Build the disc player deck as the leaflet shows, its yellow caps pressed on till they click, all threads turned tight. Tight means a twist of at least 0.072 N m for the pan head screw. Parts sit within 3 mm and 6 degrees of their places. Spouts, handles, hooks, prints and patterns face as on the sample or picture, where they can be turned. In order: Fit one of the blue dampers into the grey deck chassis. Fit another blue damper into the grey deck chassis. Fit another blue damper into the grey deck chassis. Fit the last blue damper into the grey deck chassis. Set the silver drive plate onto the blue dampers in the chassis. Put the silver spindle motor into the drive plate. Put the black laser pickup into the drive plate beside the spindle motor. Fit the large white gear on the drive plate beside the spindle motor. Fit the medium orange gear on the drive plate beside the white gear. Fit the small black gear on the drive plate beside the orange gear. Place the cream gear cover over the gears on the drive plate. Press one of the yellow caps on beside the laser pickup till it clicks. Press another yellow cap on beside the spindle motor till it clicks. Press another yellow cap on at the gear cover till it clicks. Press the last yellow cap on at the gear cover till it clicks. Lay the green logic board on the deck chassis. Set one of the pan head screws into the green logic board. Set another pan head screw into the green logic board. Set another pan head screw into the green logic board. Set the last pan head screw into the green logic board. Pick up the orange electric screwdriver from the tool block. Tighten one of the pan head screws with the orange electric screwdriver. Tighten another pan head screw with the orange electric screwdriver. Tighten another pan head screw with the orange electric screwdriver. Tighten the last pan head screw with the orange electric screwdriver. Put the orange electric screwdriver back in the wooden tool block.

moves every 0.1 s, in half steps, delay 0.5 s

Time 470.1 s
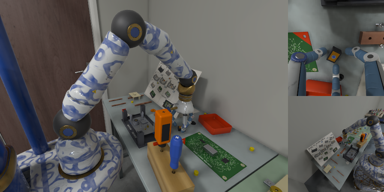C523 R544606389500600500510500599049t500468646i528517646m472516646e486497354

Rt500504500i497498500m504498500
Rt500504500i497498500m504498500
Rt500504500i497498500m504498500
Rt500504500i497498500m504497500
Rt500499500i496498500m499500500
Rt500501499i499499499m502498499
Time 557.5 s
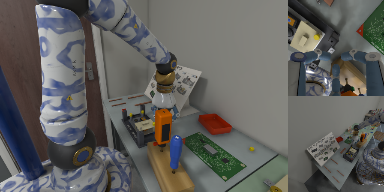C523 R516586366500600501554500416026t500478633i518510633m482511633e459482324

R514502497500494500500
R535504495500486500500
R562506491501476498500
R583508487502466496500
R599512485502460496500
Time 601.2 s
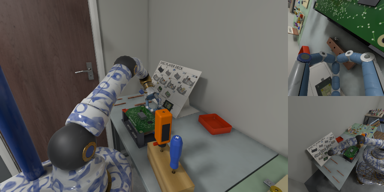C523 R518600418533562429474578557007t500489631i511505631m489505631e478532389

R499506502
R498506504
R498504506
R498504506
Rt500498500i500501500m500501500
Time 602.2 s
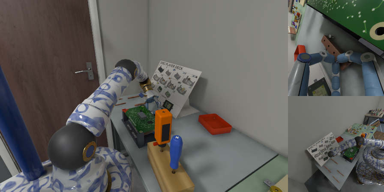C523 R518605419533562429474578557007t500489631i511505631m489505631e478535390

Ri502502501
hold
Ri501502501m499502501
Rm500502501
R500500500
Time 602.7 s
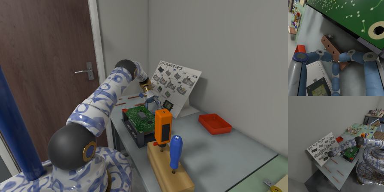C523 R518605419533563429474578557020t500482632i516508632m484508632e478535390

R500490500
R500480500i500502501
R504474502506500500500i500500501m501500500
R506472502514502504500i499499500m501499500
R506478500526506506500
R502488501537508509500i499499499
R500494500543510511500t500502499i497498498m503498498
R500496500543510511500t500501501i499499500m501499500
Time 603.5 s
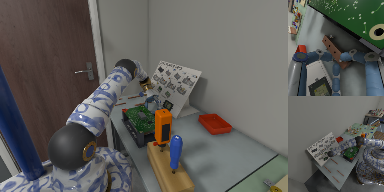C523 R518602419533563429474578557022t500482632i517511633m484510633e478533389

R500496500544510514500t500501499i497498498m503498498
R499498497543512516500t500500501i500500501m499500501
R499500497543512516500
R501502498541512515500
R501502498541512517500i501500500
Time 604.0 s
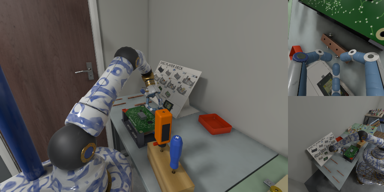C523 R518599420524582448473557578018t500483632i515509632m486509632e481517378

R499504497539512516500
R499510497530510512500
R496514498518506508500
R498510499508502506500
hold
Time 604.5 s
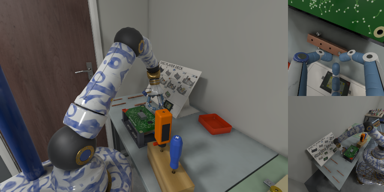C523 R518600420509598481477520595018t500483633i514508633m485508633e485504362

hold
hold
hold
hold
hold
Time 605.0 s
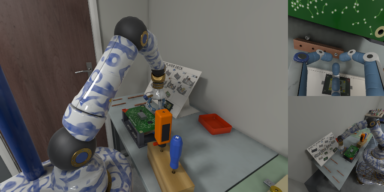C523 R517602421500600500482500598018t500483633i515508633m485508633e487501355

R498512499
R499524497
R501526498
R500520500
hold
R500504500
Rt500503500i498499500m503499500
Rt500505500i496498500m504498500
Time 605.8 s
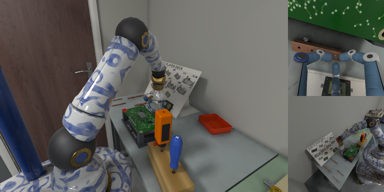C523 R517606420500600499482501598018t500483633i515508633m485508633e488502356

Rm504498500
Rt500504500i496498500m504497500
Rt500504500i496498500m504498500
Rt500504501i496498501m504498501
Rt500502501i499499501m501499501
Rt500500499i498499498m502499498
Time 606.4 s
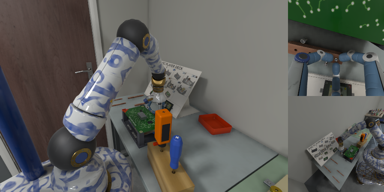C523 R517607420500600500482500598012t500487632i513507632m488507632e489502357

Rt500502497i496498496m504497496
hold
Rm503498498
Rt500502499
hold
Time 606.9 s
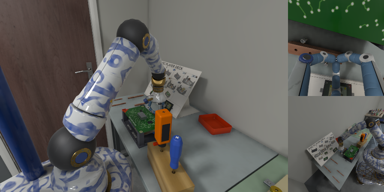C523 R517607420500600500482500598004t500491633i509505633m491505633e489502357

R500500500
R500488500
R498470499
R492444499502498501500i497498498
R480426501502496501500
R459424500500492500500
R435434499498490499500
R423456498498488499500
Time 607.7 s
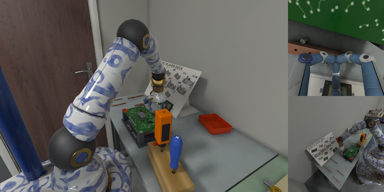C523 R517606420500600500482500598003t500490632i509505631m492505632e488501356

R423476498499486502500
R442496500499488502500
R463506500
R482506501
hold
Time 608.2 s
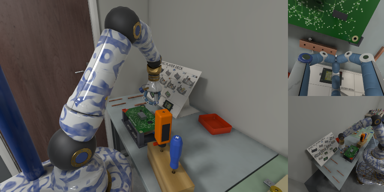C523 R507589420501600500476500597003t500490632i508505631m492505632e478494350

hold
hold
R502506496
R500512494500498500500i498498499
R500512496
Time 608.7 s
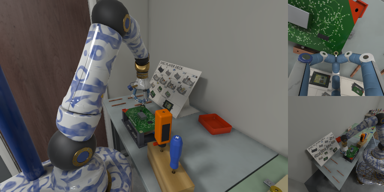C523 R496588420500600500470500595003t500490632i508505631m492505632e475492349

R502508501
R503506503
R503504503
R501506503
R499508502
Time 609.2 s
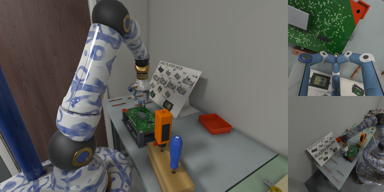C523 R496590419500600500469500595003t500490632i509505632m492505632e475492349

R500510500
R500514500i498499499
Rt500501500i499500500m501499500
R502514501t500500501i500500501m500500501
Rt500498501i501501501m499501501
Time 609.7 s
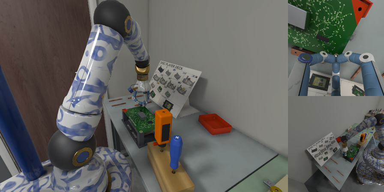C523 R496591420500600500469500595003t500490632i509505632m492505632e476493350

Rt500497501i502501501m498501501
R500512500t500497501i503502501m497502501
Rt500497501i503502501m495503503
Rt500498500
hold
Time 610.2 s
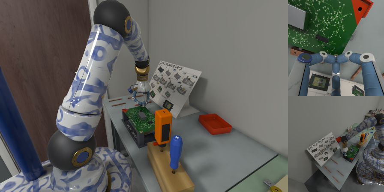C523 R496592420500600500469500595004t500490631i509505631m492505631e476493350

hold
hold
R500496500
R500494500
R501492498
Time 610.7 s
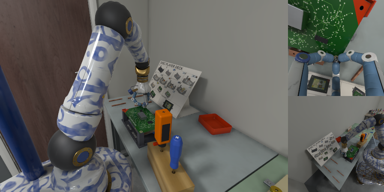C523 R496593420500600500469500595012t500486632i513507632m488507632e477493350

R499494497t500499501
R498496499
hold
Rt500503500i498499500m502499500
Rt500505500i496498500m504498500
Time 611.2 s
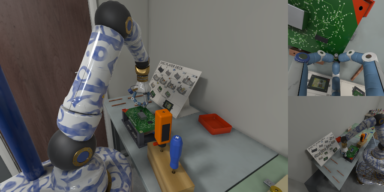C523 R496592420500600500469500595013t500486632i513507632m487507632e476493350

Rt500505500i496498500
Rt500505500i496498500m504498500
Rt500505500i496498500m504497500
Rt500505500i496498500m504497500
Rt500504500i496498500m504497500
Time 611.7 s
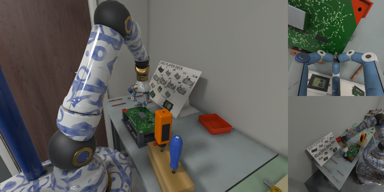C523 R496592420500600500469500595010t500487633i512506632m489507632e476493350

Rt500502498i497498498m503498498
Rt500504498i496497497m504497497
Rt500504497m505497496
hold
R500498500500502500500
R501492498500506500500
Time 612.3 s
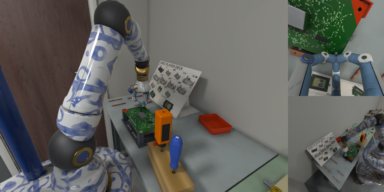C523 R496592420500600500469500595000t500493634i507504633m493504634e476493350

R499484497500512500500m504497497
R498484495500532500500t500500498i499500498m501499498
R494490493500554500500t500493499i505503499m495503499
R493494491499566502500t500489499i509505499m491505499
R493496491499570502500t500490500i509505500m491505500
R493496491500570500500
R493494491500568500500
R493496491500558500500
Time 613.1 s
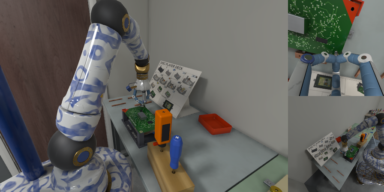C523 R495589419500600500492500600002t500491633i508505632m492505633e474492349

R497498492500544500500
R497498497500524500500
hold
hold
hold
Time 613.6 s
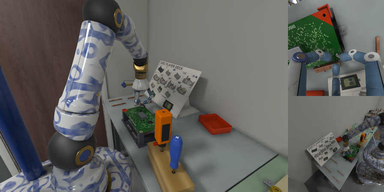C523 R493588417500600500550500587022t500481633i516510632m484509633e470490347

R502510501497498503500
R502518501493496506500
R504524502493496506500
R502522501495496502500
R500520500
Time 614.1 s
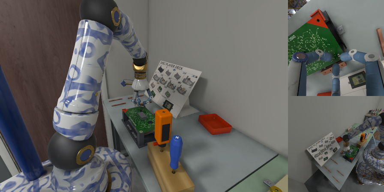C523 R493588416500600500559500581022t500481633i517510632m483510633e469490347

R500516500
hold
hold
R500502500t500504500i498499501m502499501
Rt500506500i496498501m504498501
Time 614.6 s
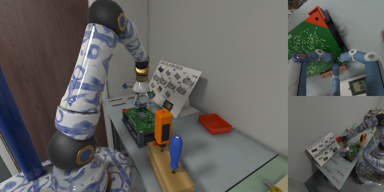C523 R493593417497600495556506583022t500481633i517510632m483510633e472492351

hold
Rt500504500i500501500m504498500
Rt500500499i499499499m501500499
Rt500500498i497499498m502499498
Rt500501499i496498499m502499499
hold
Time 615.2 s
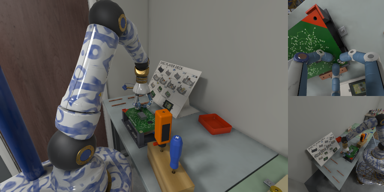C523 R493594417497600496556505583015t500486633i515508633m486508632e472492352

hold
hold
hold
Ri498499500
hold
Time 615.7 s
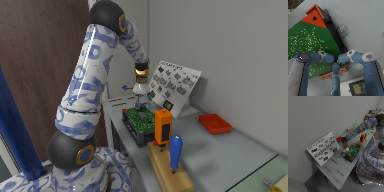C523 R493594416497600495556506583009t500488631i512507631m489506631e472492352

Rt500501500
hold
hold
hold
hold
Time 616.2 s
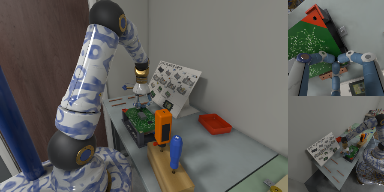C523 R493594416497600495556506583008t500489631i511506631m489506631e472492352

R501496498
R501490498
R500482500m502499499
R500478500
R500476500
R500478500
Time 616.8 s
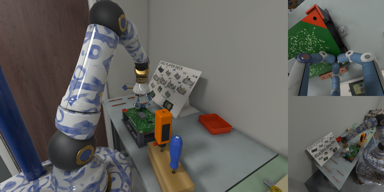C523 R493594416497600495556506583007t500490631i511506632m489506631e472492351

R498486499
hold
hold
hold
R506488500500494500500
